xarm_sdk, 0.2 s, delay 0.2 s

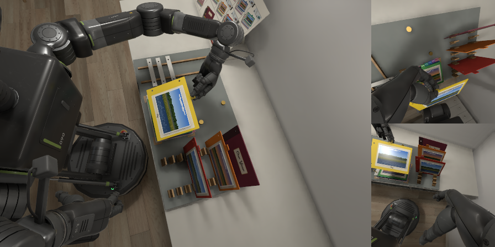R 252 -189 1104, -43 22 -88, 90 -1 -44, 96, tips 15 -12 123, 23 106 124, 6 106 125, -10 40 66, -22 39 60. L 486 159 998, -63 -75 -21, -26 -5 96, 0, tips 14 -40 124, 24 -52 125, 6 -52 125, -10 -42 56, -22 -42 51. Base. Camera 426 -155 1592, 6 33 -94, 99 8 9
right.set_servo_cartesian([251.6, -189.4, 1103.7, -153.4, -11.1, 83.6])
right.set_gripper_position(850)
right.move_thumb(15.1, -12.3, 123.0)
right.move_index(23.3, 105.6, 124.3)
right.move_middle(5.9, 106.3, 125.3)
right.move_ring(-9.8, 40.4, 66.0)
right.move_little(-21.5, 38.6, 60.1)
left.set_servo_cartesian([485.9, 159.1, 998.3, 102.1, -9.4, -42.2])
left.set_gripper_position(0)
left.move_thumb(14.4, -40.3, 123.9)
left.move_index(23.8, -52.2, 125.4)
left.move_middle(5.5, -52.4, 125.4)
left.move_ring(-10.4, -42.0, 56.4)
left.move_little(-21.9, -41.6, 51.3)
base.move(0.0, 0.0, 0.0)

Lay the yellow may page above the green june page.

right.set_servo_cartesian([251.6, -189.4, 1103.9, -153.5, -11.1, 83.6])
right.move_thumb(14.9, -12.0, 123.1)
right.move_middle(5.4, 106.3, 125.3)
right.move_ring(-9.9, 40.4, 66.5)
right.move_little(-20.9, 38.4, 60.4)
left.set_servo_cartesian([480.0, 185.4, 932.4, 87.0, -1.7, -41.2])
left.move_thumb(16.9, -57.2, 116.9)
left.move_index(21.6, -43.9, 122.1)
left.move_middle(5.2, -44.6, 120.7)
left.move_ring(-10.6, -42.2, 56.2)
left.move_little(-21.5, -41.6, 51.2)
